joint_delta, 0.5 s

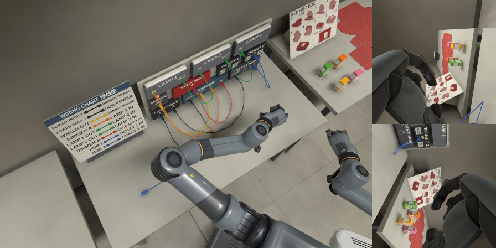R joints 57 49 -62 127 9 -72 23, 584 -16 295, 71 -28 -64, 52 82 22, 16, tips 17 24 108, 26 69 109, 6 44 75, -13 40 67. L joints 18 111 -33 136 5 -28 48, 559 276 298, 68 36 -64, -60 77 -21, 15, tips 17 -24 108, 26 -69 109, 6 -44 75, -13 -40 67. Torso joints 641. Base. Camera -75 334 1279, 37 21 -90, 50 -87 0

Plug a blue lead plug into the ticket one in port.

R502497500498501498500501t500500500i500500500m500500500r500500499 L500504499499496503506499t500500500i501500500m500500500r500500500 B494500578
